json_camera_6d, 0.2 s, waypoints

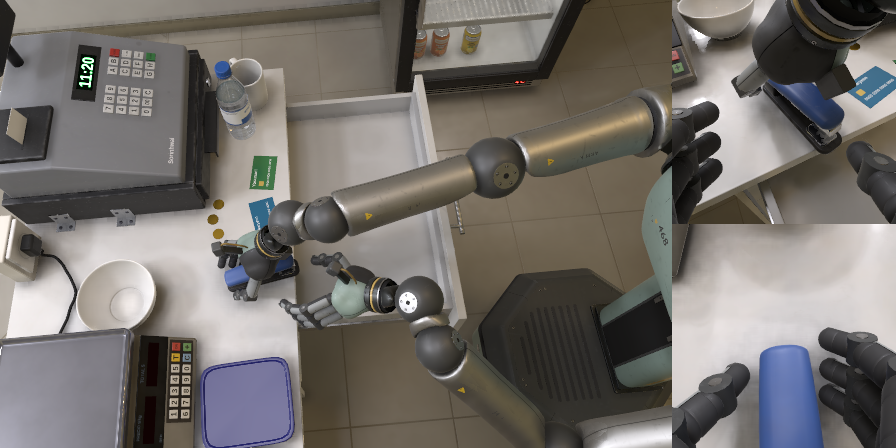R -198 107 1082, -52 47 71, -24 -88 41, 50, tips 0 -34 145, 23 33 147, 0 33 147, -23 33 147. L -54 113 1004, -80 -3 60, 39 -79 47, 90, tips 0 55 145, 23 -53 147, 0 -53 147, -23 -53 147. Camera 1855, -3 -41 -91
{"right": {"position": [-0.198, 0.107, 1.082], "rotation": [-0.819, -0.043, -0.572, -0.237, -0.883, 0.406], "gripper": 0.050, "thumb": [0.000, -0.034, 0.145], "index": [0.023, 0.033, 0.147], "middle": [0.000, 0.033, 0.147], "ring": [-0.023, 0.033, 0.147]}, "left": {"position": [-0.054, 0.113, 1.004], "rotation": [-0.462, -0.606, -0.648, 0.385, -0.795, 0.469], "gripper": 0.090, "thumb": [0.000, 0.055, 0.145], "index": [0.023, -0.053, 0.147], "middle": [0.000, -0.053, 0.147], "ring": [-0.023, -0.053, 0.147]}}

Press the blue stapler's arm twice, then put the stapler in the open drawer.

{"right": {"position": [-0.198, 0.107, 1.082], "rotation": [-0.819, -0.043, -0.572, -0.237, -0.883, 0.406], "gripper": 0.030, "thumb": [0.000, -0.023, 0.145], "index": [0.023, 0.021, 0.147], "middle": [0.000, 0.022, 0.147], "ring": [-0.023, 0.021, 0.147]}, "left": {"position": [-0.069, 0.110, 1.009], "rotation": [-0.462, -0.607, -0.647, 0.386, -0.794, 0.469], "gripper": 0.091, "thumb": [0.000, 0.055, 0.145], "index": [0.023, -0.053, 0.147], "middle": [0.000, -0.053, 0.147], "ring": [-0.023, -0.053, 0.147]}}
